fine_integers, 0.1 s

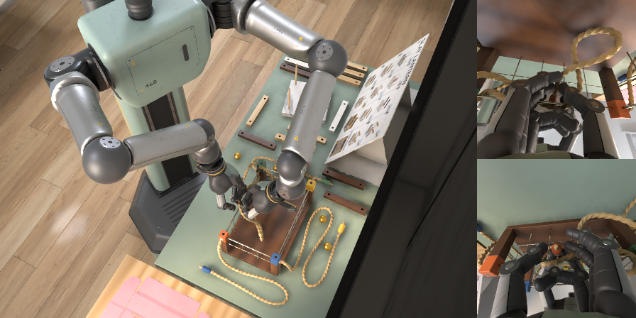R 436 3 97, 30 15 -94, -46 89 -1, 27, tips 0 -23 145, 23 24 147, 0 21 147, -23 -21 97. L 470 23 88, -43 -33 -84, 61 -80 0, 4, tips 0 12 146, 23 -1 142, 0 -9 146, -23 22 98. Base. Camera 1058 -305 1442, -46 25 -85, 55 83 -6
43600,260,9672,-6729,27270,1028,2671,0,-2329,14509,2303,2449,14671,0,2111,14697,-2303,-2145,9724,47027,2328,8795,27056,9139,-7867,351,0,1179,14565,2303,-64,14155,0,-941,14605,-2303,2155,9753,0,0,0

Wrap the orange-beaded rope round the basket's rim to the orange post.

43614,313,10093,-6851,27253,1050,2682,0,-2341,14534,2303,2458,14671,0,2110,14702,-2303,-2149,9765,47025,2314,8788,27053,9135,-7868,0,0,925,14492,2303,-45,14147,0,-415,14397,-2303,2164,9834,9,13,1
